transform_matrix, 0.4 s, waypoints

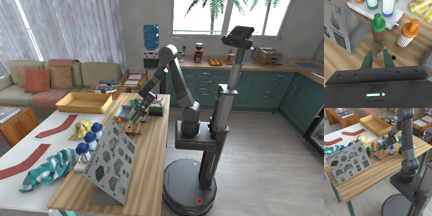R 508 -4 130, 56 47 -68, 64 -77 0, 28. Base. Camera 203 938 876, 7 -84 -55, -100 -8 0
matrix: 0.523 0.643 0.560 0.508 0.439 -0.766 0.470 -0.004 0.731 0.000 -0.683 0.130; gripper: 0.028
base: 0.000 0.000 0.000

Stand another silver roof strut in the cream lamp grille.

matrix: 0.523 0.642 0.561 0.512 0.438 -0.766 0.470 0.000 0.732 0.000 -0.682 0.097
